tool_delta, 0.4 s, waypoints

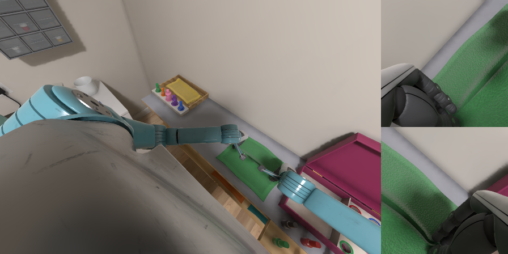R 374 590 148, 0 100 0, 80 0 60, 5, tips 14 31 125, 21 51 125, 4 51 126. L 235 590 301, 1 100 1, -78 1 -62, 4, tips 15 -34 126, 21 -54 126, 4 -54 127. Base. Camera 583, 0 82 58, 100 0 0

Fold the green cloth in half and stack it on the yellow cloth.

R500502472499500500495t502517496i499491497m500496498 L500499473500500500496t501484495i499513496m500507496 B500500500
